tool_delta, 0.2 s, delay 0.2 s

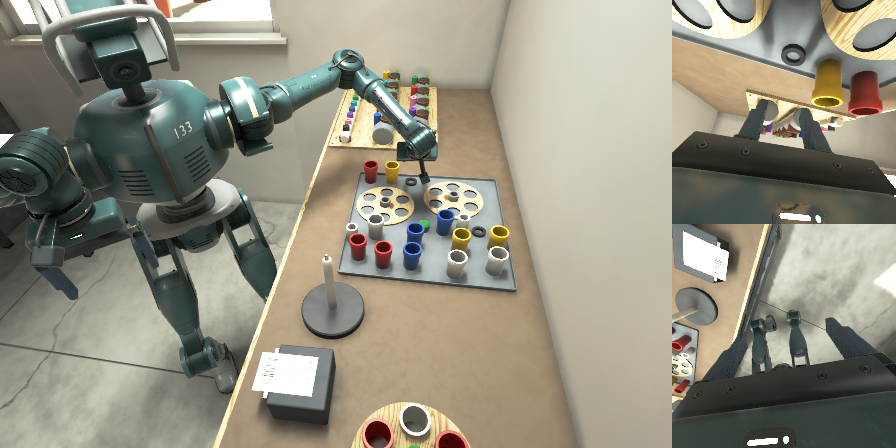R -378 443 375, 0 100 0, -89 0 -46, 110. L 197 673 986, 7 71 70, -100 0 10, 45. Base. Camera 777, -4 69 72, 100 6 0

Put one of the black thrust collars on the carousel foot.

L529500535 B500500500
